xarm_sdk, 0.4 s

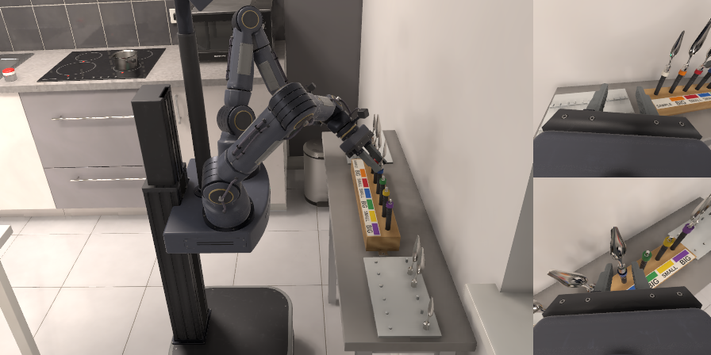R 517 -100 151, 66 -38 -65, -50 -87 -1, 34. L 444 224 144, 95 -24 -22, -25 -97 0, 50. Base. Camera 288 -1411 916, -7 85 -52, 100 5 -5
right.set_servo_cartesian([516.7, -100.1, 150.5, -179.4, -49.7, -30.5])
right.set_gripper_position(259)
left.set_servo_cartesian([444.0, 223.7, 143.8, -179.6, -77.6, -14.8])
left.set_gripper_position(390)
base.move(0.0, 0.0, 0.0)

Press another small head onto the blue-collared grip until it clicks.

right.set_servo_cartesian([519.0, -100.3, 163.4, -178.7, -52.9, -25.5])
left.set_servo_cartesian([444.1, 223.7, 143.3, -179.9, -77.6, -14.6])
base.move(0.0, -0.1, 0.0)
